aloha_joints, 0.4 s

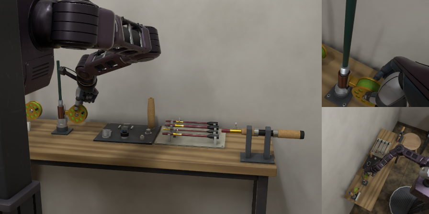R joints 76 13 -106 81 40 -42 94, 556 99 91, -5 35 -94, 99 13 -1, 11, tips 14 22 104, 14 54 105, 6 38 53, -9 36 47, -19 35 43. Torso joints 728. Base. Camera -802 -627 537, 91 29 -28, 30 -95 0
[1.329, 0.234, -1.851, 1.415, 0.704, -0.733, 1.643, 0.14, 0.014, 0.022, 0.104, 0.014, 0.054, 0.105, 0.006, 0.038, 0.053, -0.009, 0.036, 0.047, -0.019, 0.035, 0.043, 0.728, 0.000, 0.000, 0.000]

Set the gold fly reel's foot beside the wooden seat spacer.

[1.319, 0.232, -1.850, 1.408, 0.694, -0.728, 1.644, 0.00, 0.016, 0.043, 0.097, 0.017, 0.033, 0.096, 0.006, 0.038, 0.053, -0.009, 0.036, 0.047, -0.018, 0.035, 0.042, 0.728, 0.000, 0.000, 0.000]
